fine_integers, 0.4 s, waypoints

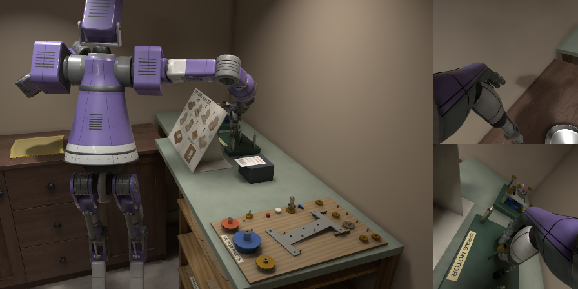R 263 -565 107, 6 1 -100, 99 14 6, 7, tips 15 35 124, 24 58 126, 6 57 125, -10 43 56. L 496 175 245, 0 0 -100, -100 0 0, 96, tips 15 12 123, 21 -106 124, 4 -106 125, -13 -107 122. Base. Camera -1408 -377 725, 92 -6 -39, -4 -100 4
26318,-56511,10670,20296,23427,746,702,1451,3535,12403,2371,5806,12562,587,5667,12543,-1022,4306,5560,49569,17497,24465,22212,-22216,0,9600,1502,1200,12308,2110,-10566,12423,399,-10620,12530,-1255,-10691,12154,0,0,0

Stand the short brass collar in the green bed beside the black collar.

26317,-56531,9589,20287,23428,735,0,1654,4257,12199,2228,5158,12344,588,5528,12496,-1017,4225,5609,49563,17489,24459,22206,-22220,-4,9600,1500,1199,12308,2111,-10566,12424,399,-10620,12530,-1256,-10691,12154,-21,3,-2
